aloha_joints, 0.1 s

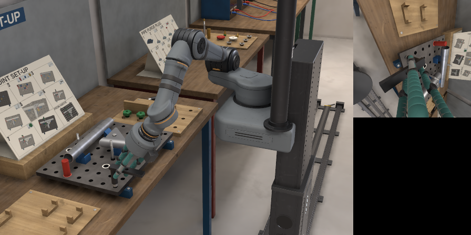R joints 24 -108 55 88 -66 54 -12, 414 361 97, 57 1 -82, 69 53 49, 35. Torso joints 858. Base. Camera -300 1414 917, 38 -81 -45, -91 -41 -4
[0.413, -1.889, 0.953, 1.537, -1.156, 0.946, -0.205, 0.27, 0.858, 0.000, 0.000, 0.000]

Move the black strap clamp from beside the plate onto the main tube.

[0.406, -1.886, 0.930, 1.544, -1.150, 0.963, -0.221, 0.19, 0.858, 0.000, 0.000, 0.000]
